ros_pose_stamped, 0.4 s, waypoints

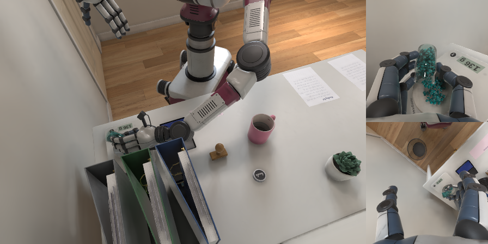R 511 -133 350, 0 0 -100, 0 100 0, 126, tips 0 -75 145, 23 74 147, 0 74 147, -23 74 147. L 752 10 79, 41 -88 -23, -83 -26 -49, 36, tips 0 25 144, 23 -25 147, 0 -28 147, -23 -7 144. Camera 969 422 729, -48 -31 -82, -45 89 -6
right_pose: {position: {x: 0.5106, y: -0.1328, z: 0.3500}, orientation: {x: 0.000, y: 1.000, z: 0.000, w: 0.001}}
right_gripper: {position: 0.1261}
right_thumb: {thumb_x: 0.0000, thumb_y: -0.0753, thumb_z: 0.1451}
right_index: {index_x: 0.0230, index_y: 0.0736, index_z: 0.1467}
right_middle: {middle_x: 0.0000, middle_y: 0.0736, middle_z: 0.1467}
right_ring: {ring_x: -0.0230, ring_y: 0.0736, ring_z: 0.1467}
left_pose: {position: {x: 0.7519, y: 0.0097, z: 0.0794}, orientation: {x: 0.528, y: -0.578, z: 0.593, w: 0.189}}
left_gripper: {position: 0.0360}
left_thumb: {thumb_x: 0.0000, thumb_y: 0.0254, thumb_z: 0.1441}
left_index: {index_x: 0.0230, index_y: -0.0253, index_z: 0.1470}
left_middle: {middle_x: 0.0000, middle_y: -0.0283, middle_z: 0.1468}
left_ring: {ring_x: -0.0230, ring_y: -0.0073, ring_z: 0.1443}

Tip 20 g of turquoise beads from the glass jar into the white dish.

right_pose: {position: {x: 0.5109, y: -0.1339, z: 0.3497}, orientation: {x: 0.000, y: 1.000, z: 0.000, w: 0.001}}
left_pose: {position: {x: 0.7531, y: -0.0052, z: 0.0805}, orientation: {x: 0.527, y: -0.579, z: 0.593, w: 0.191}}
left_gripper: {position: 0.0214}
left_thumb: {thumb_x: 0.0000, thumb_y: 0.0044, thumb_z: 0.1364}
left_index: {index_x: 0.0230, index_y: -0.0110, index_z: 0.1429}
left_middle: {middle_x: 0.0000, middle_y: -0.0141, middle_z: 0.1437}
left_ring: {ring_x: -0.0230, ring_y: -0.0026, ring_z: 0.1421}
